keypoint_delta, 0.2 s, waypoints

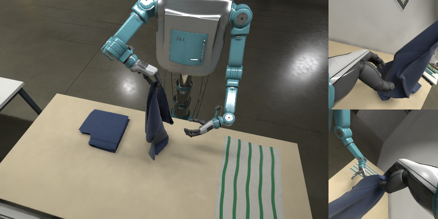R -40 604 593, 24 97 -10, 89 -26 -37, 0, tips 16 45 121, 16 58 125, 4 57 124. L 147 903 570, -85 31 42, 44 0 90, 59, tips 15 -10 124, 21 -84 125, 4 -84 125. Base. Camera 1951, 0 80 60, 100 -1 0

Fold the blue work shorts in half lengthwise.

R500500500t502521489i503480491m500491496 L500506501503501504499501496t500500500i500500500 B500500500
